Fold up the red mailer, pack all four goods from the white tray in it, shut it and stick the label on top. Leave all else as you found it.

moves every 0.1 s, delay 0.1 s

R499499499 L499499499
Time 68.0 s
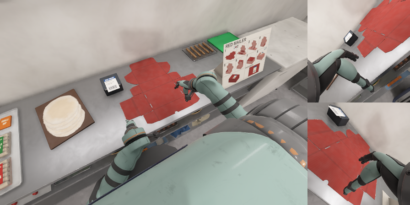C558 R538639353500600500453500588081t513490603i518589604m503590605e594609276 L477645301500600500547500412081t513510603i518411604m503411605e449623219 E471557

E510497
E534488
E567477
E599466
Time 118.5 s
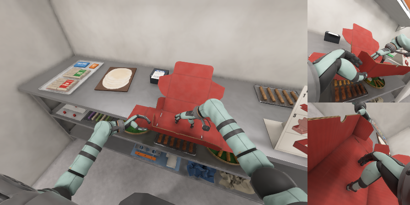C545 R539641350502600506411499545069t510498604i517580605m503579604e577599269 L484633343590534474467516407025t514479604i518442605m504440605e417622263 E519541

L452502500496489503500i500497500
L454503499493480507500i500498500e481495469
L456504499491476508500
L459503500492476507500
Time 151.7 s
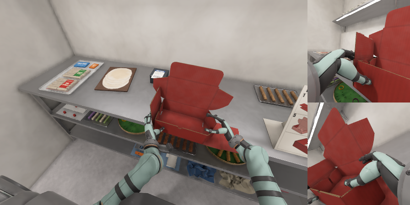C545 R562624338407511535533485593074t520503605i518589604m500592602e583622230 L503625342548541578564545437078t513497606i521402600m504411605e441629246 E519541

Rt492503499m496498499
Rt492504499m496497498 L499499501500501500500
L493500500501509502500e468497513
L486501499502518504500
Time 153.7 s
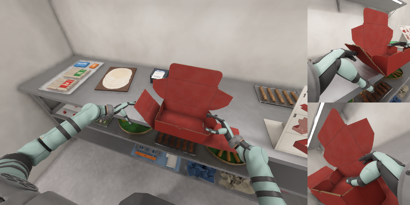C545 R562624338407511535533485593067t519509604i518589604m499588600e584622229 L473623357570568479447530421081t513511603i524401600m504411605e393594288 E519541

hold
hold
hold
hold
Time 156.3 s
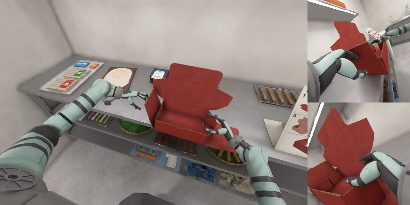C545 R562624338407511535533485593067t519509604i518589604m499588600e584622229 L485615360548585478412544481047t517474604i518415605m504413605e411593306 E519541

L528499503517521498500i500505501
L527501502514518498500i500506502
L525503500511514500500i500502500
L524505499508511503500i500496499
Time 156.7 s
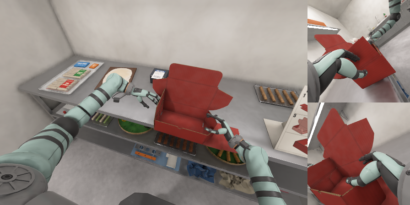C545 R562624338407511535533485593067t519509604i518589604m499588600e583622229 L495615362545588484414548516045t517474604i518420607m504414605e421592312 E519541

L522508498506507507500i500492498m499497501
L519510497505503510500m498493501
L511507497502501508500i500494498m498491500
Li500498499m498491499
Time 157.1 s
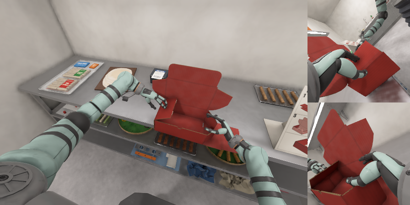C545 R562624338407511535533485593067t519509604i518589604m500588600e583622229 L504619361535593488412537532048t517474604i518414605m503413606e430590316 E519541

Lm499495499
Lm501501499
Li501495498m502506499
Li501491497
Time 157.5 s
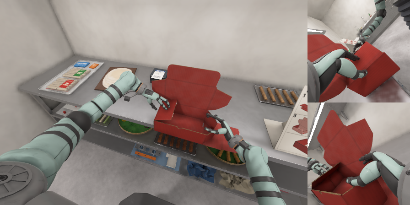C545 R562624338407511535533485593067t519509604i518589604m500588600e583622229 L504619361534593488412536531049t517474604i517417606m502408605e430590316 E519541

hold
L502500500501500502500i501491497m501503500
L505505498503500508500i500500499m501502500
L508511497505500515500i499504501
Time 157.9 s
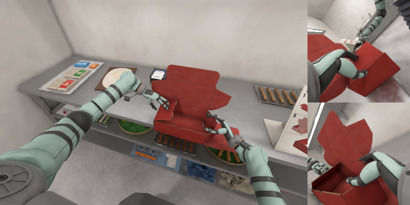C545 R562624338407511535533485593067t519509604i518589604m500588600e583622229 L504619361533594489412535531051t517474604i518408603m504412604e430590316 E519541

L508514497506500517500i499505502
L506515498506500515500
L504515499504500513500i500499499
L503516499503500511500t500499500i501498499
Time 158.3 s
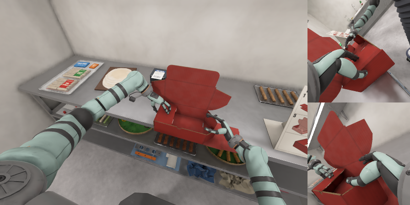C545 R562624338407511535533485593067t519509604i518589604m500588600e583622229 L506625360512599497407512533049t517475605i517413605m504413604e433588318 E519541

L502517499503500507500i501496498
L502515500502500504500i502492497
L501509500i501491496
L501503500t500499500i501492496
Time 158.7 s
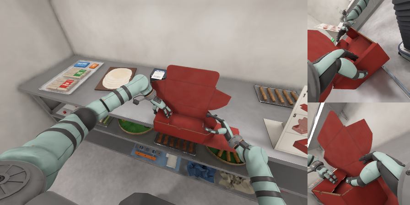C545 R562624338407511535533485593068t519509604i518589604m500588600e583622229 L506632360501600500406501534051t517476605i518411604m504413604e436588318 E519541

hold
hold
Lt498510500i499506503m499507502
Lt499502500i499506502m499514502
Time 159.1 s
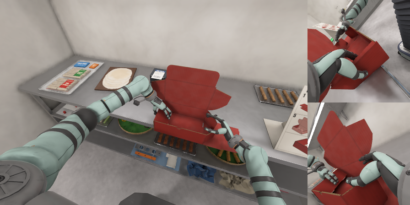C545 R562624338407511535533485593068t519508604i518589604m500588600e583622229 L506633360500600500406500534054t517476605i519407603m504413603e436589318 E519541

Li500517505
Li501521504
Li501521503
Li500521501m500505500
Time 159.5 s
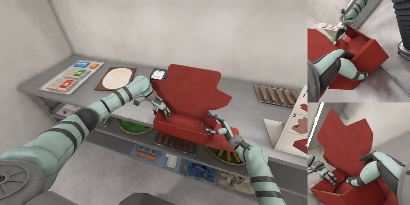C545 R562624338407511535533485593068t519508604i518589604m500588600e583622229 L506633360500600500406500534042t516479605i519424608m504424605e436589318 E519541

Li500521499m500503500
Li500521498
Li499521496
Li498520494
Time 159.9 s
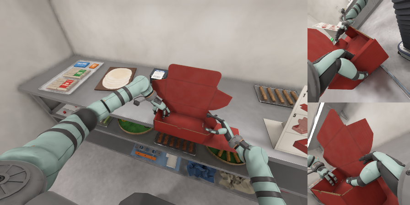C545 R562624338407511535533485593068t519508604i518589604m500588600e583622229 L506633360500600500406500534029t516478605i520446607m504428605e436589318 E519541

Li497519493
Li497519492
Li498517491
Li499514492
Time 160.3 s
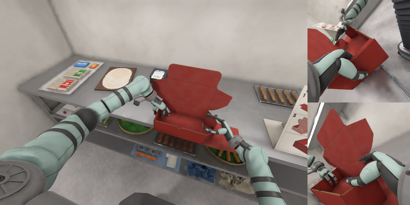C545 R562624338407511535533485593068t519508604i518589604m500588600e583622229 L506633360500600500406500534022t516478605i518459604m504428605e436589318 E519541

L498500500t497497500i500495502m500503500
L496509501t497499499m500508499
L495517502m500512500
L497517501m500512500
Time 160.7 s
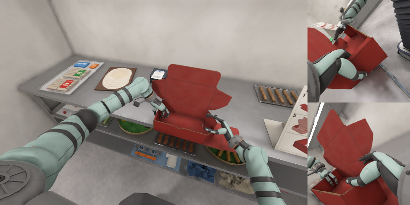C545 R562624338407511535533485593068t519509604i518589604m500588600e583622229 L506638360500600500406500533021t513477605i518454606m504435605e436590317 E519541

L499513501t499500500m500512500
L500510500t500492498i499507497m500499499
L499511500t502480494i498515494m500500498
Lt500498500i500492499m500503500
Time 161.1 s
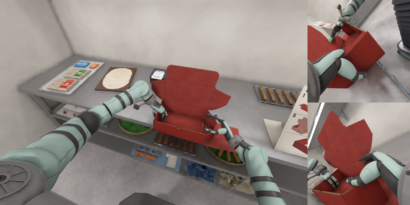C545 R562624338407511535533485593068t519509604i518589604m499589600e583622230 L506641361500600501406500534014t513475604i518455605m504442605e437592317 E519541

L498510501i500488500
Lt500502501i501487499
Li501494500
Lt500500501i501500501
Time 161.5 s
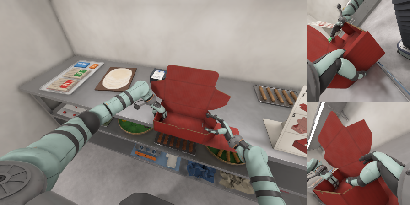C545 R562624338407511535533485593067t519509604i518589604m499589600e583622230 L506641361500600501406500533018t513475604i517444604m504446605e438592318 E519541

Li501503501
Lt500497500i500500501m500503500
Lt500493499i500504500m500505500
Lt500495499i500505500
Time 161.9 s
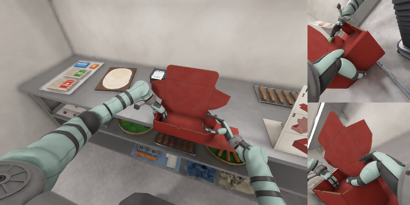C545 R562624338407511535533485593067t519509604i518589604m499589600e583622230 L506641361500600501406500533016t513475605i518446605m504448605e438592318 E519541

Lt500498500i500506500m500505500
Li500506500m500505500
Li500506500m500505500
Li500506500m500501500
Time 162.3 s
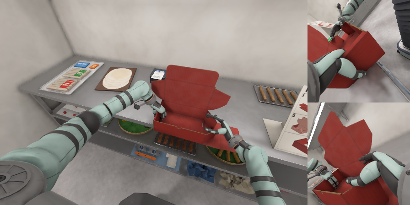C545 R562624338407511535533485593067t519509604i518589604m499589600e583622230 L506641361500600501406499533009t513474605i518452606m504453606e438592318 E519541

Lt501490497i499506498m500503498
Lt502476490i499513493m500507496
Lt505464481i498521487m500512493
Lt506461477i498523486m501512493
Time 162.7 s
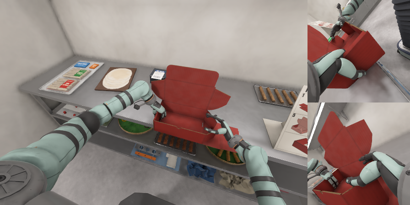C545 R562624338407511535533485593067t519509604i518589604m499589600e583622230 L506641361500600501406499533004t513472605i519456605m502455605e438592318 E519541

Lm502512493
hold
hold
hold
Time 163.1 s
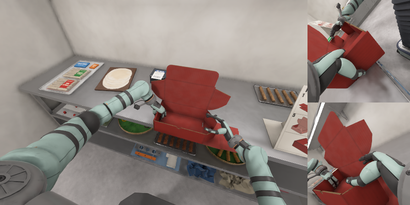C545 R562624338407511535533485593067t519509604i518589604m499589600e583622230 L505641361499600501406499534003t513471604i517456605m502456604e438591318 E519541

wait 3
Lt502479492i499512494m501506497
Lt500501500i500501500m500501500
Li500499500m500499500
Lt500501500i501498500m500498500
Lt500501500i500498500m500498500
Lt500501500i500498500m500497500
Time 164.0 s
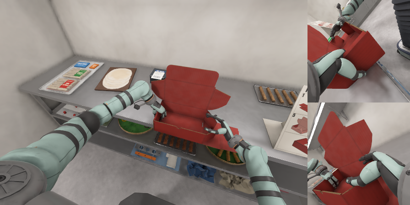C545 R562624338407511535533485593067t519509604i518589604m499589600e583622230 L506641361500600501406499534009t512474605i518454605m502453605e438592318 E519541

Lt500506499i500491500m500490500
Lt500512499i500486500m501485500
Lt500513499i500483500m501484500
Lt500508500
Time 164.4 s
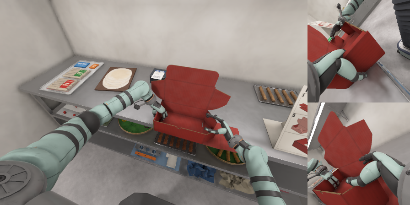C545 R562624338407511535533485593067t519509604i518589604m499589600e583622230 L506641361500600501406499533031t512484604i517441605m502440605e438592318 E519541

hold
Lm501498500
hold
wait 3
L498506500
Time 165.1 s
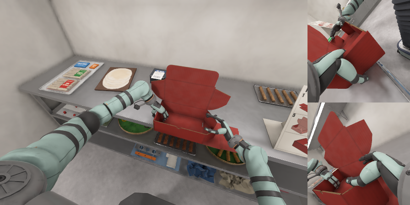C545 R562624338407511535533485593067t519509604i518589604m499589600e583622230 L506641361500600501406499533040t512487604i517435605m504435605e438592318 E519541

L499501500
L500496500
L501491500
L502490499
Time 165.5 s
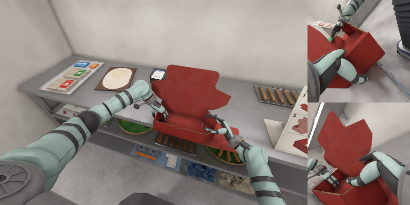C545 R562624338407511535533485593067t519509604i518589604m499588600e583622229 L506639360500600500406499533040t512487604i517435605m504435605e437591317 E519541

hold
hold
L500499500
hold
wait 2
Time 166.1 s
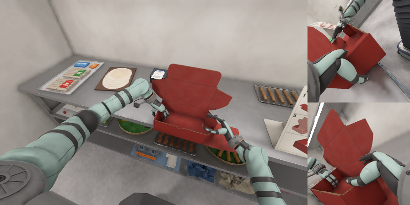C545 R562624338407511535533485593067t519509604i518589604m499588600e583622229 L506637360500600500406500534040t512487604i517435605m504435605e436590317 E519541

L500499500
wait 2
R500497500t495495500m498499500
R502491500498499501500t498498500m499500500
R511484502490500498500t502500500m501501500
R518481503484501496500t503500500i500502500
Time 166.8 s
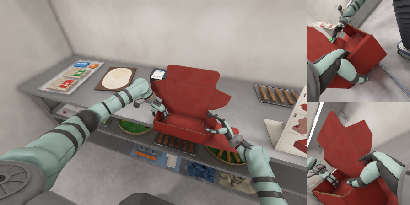C545 R562621337407513534533488594069t516506604i518589604m498588600e590619228 L506637360500600500406500534041t512487604i517434605m504434605e436590317 E519541

R514487500489501497500t501496500i500503499m502503501
R505494499496500499500t498485500i500501499m503504503 L499499498
Rt496482499i500499500m503502504
Rt496487499m503500504
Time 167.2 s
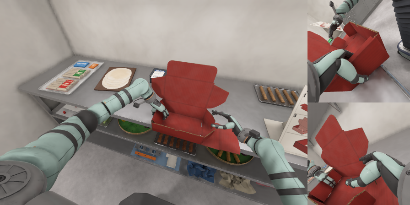C545 R567617338408521533534500594079t517499605i518589604m501592602e598614228 L505637360500600500406500534041t512487604i517434605m504434605e435590317 E519541

Rm502498503
hold
R500499498t499500500
R500499497m500499500
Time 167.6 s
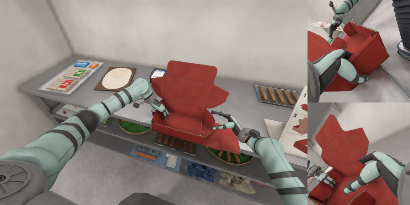C545 R567617338408521533534500594081t514489603i517586605m503591605e598614228 L505637360500600500406500534041t512487604i517434605m504434605e436590317 E519541

Li501501500
Lm500500501
hold
Li500501501
Lt500495500i499500500
L499498499m500500499
Lt501494499i500505499m500504499
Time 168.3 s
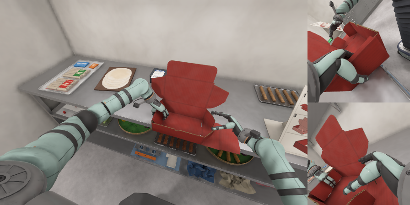C545 R567617338408521533534500594081t513490603i517586605m503590605e598614228 L505637360500600500406500534040t512487604i518434606m504434606e436590317 E519541

L500498499t502481496i500516497m500510498
Lt503469489i499525493m500515496
Lt503467486i499524492
Lt503470486i499524491m500513496
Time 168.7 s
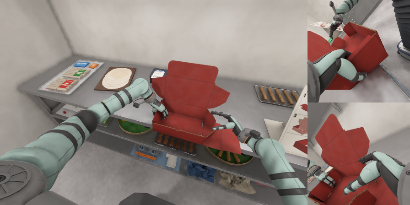C545 R567617338408521533534500594081t513490603i517586605m503590605e598614228 L505637360500600500406500534020t513474603i518443604m504442604e436590316 E519541

Lt503474488i500524491
Lm501512496
L499498499t505472486i503524490m501512496
hold
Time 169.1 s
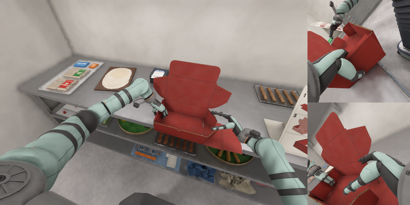C545 R567617338408521533534500594081t513490603i517586605m503590605e598614228 L505637360500600500406500534012t511471602i513447604m503446604e436590317 E519541

hold
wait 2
L500498499
hold
hold
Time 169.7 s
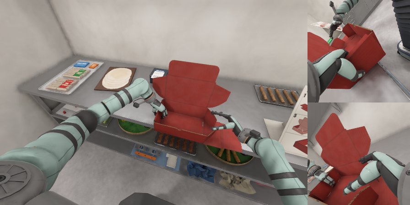C545 R567617338408521533534500594081t513490603i517586605m503590605e598614228 L505637360500600500406500534012t512471603i515447604m504447604e435590317 E519541

hold
hold
L499498498
hold
Lt504471485
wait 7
R496501505498499507500 Lt501484494i502513495m500506498
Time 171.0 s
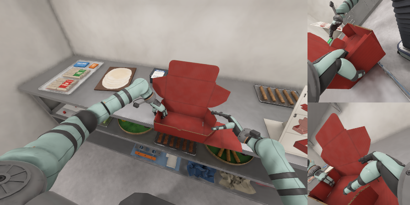C545 R567618338408521533534500594081t513490603i517586605m503590605e598614228 L505637360500600500406500534012t512471603i515447604m504447604e435590316 E519541

R493504511497497512500 L499500499t500501500i500501500m500501500
R494505508498498509500 L499501499i500499500m500499500
R497506502 L500501499t500501500i499499500m500498500
R499504497 L500501498t500499499i499499499
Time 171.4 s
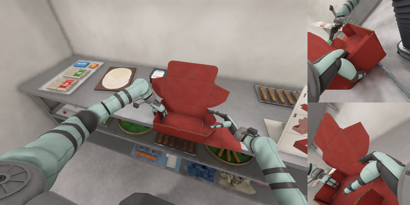C545 R565619341405511530531507595081t513490603i517586605m503590605e594615232 L505638360500600500406500533017t512475603i515445605m503445605e435590316 E519541

R499502496
R499501496 L500501499
R499501496 Lm500500499
R499502496m497499501 Lt501497499
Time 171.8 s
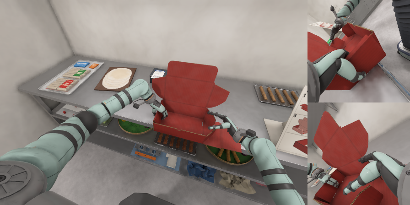C545 R565620340405510530531506595081t513490603i517586605m506591605e593616231 L505638360500600500406500534020t511476603i514444604m503444605e436591316 E519541

R499502495m497498501 Lt502500501i503498501m500500501
R500502496502500499500m496498501 Lt502494499i503503500m500502500
R500504497506500498500 Lt502487497i503508498m500505499
R500504498508500498500m496500500 Lt502485496i501510498
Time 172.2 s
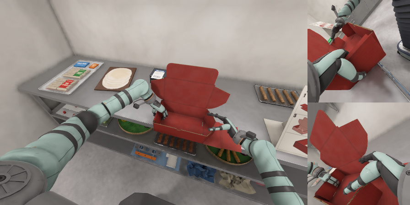C545 R564621339405511530531504595081t513490603i517586605m505589606e593617230 L505638360500600500406500534021t512476603i516443605m503443605e436591316 E519541

R499504498508500498500m496500500 Lt501489497i500506498
R499504498508500498500m496500500 Lt500497500i500502500m500502500
R500505498507500498500 Lt499501501i500499501m500500501
R500504498504501498500 Lt499502501i500498501
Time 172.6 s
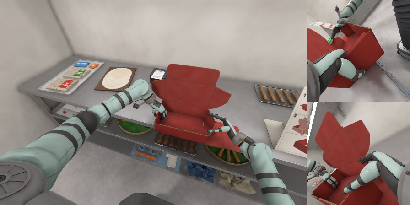C545 R564623338406510531531490595081t516490604i517586605m503589606e587620231 L505639360500600500406500534009t513469602i517448604m503448603e436591316 E519541

R499503499t493499499m497500499
R499503499500500500500t490499499 Lt500501500
Rt488498499m498500499
Rt487497498 Lt499502500
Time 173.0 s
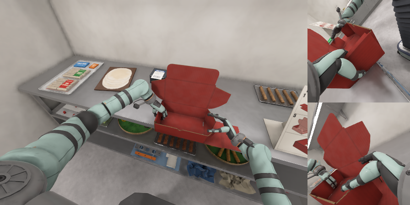C545 R565623339406511532531487594081t520492604i517586605m502589605e586620231 L505639360500600500406500534014t513472603i517446605m503447605e436591317 E519541

Rt485497498i500503499m498500500 Lt500502501i500499501
Rt485497498
Rt485497497 L499499500t500506501i500497501m500495501
Rt493498498 Li500498500
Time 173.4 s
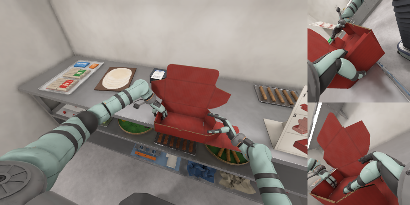C545 R564624338406511532530487594081t510490603i517587605m504590605e585620231 L505639360500600500406500534016t513474604i517445605m503447605e436591317 E519541

Rt498499500m497500501 L499499500m500495501
Rt506501502
Rt508501502 Lm501500500
Rt509502502 Lm500501499
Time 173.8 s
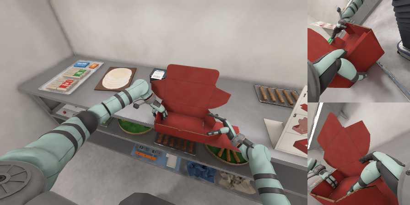C545 R564624338406511532531486594081t505488602i517588605m504591605e585620231 L505639360500600500406500534025t512479604i518442606m503441606e436591317 E519541

Rt505501501m497499500
Lm500501500
Rm497498500
Rt502509501
